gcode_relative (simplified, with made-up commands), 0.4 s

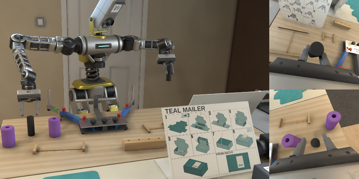R 415 -563 124, 64 -18 -74, -27 -96 0, 56. L 474 272 266, 65 -17 -74, -26 -97 0, 32. Base. Camera 1836 -874 670, -80 53 -28, 54 84 4

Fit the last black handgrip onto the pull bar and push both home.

T1 G91 G1 X0.9 Y-0.6 Z-50.5
T2 G91 G1 X0.0 Y0.0 Z0.0 A0.0 B0.0 C0.0 S29.1
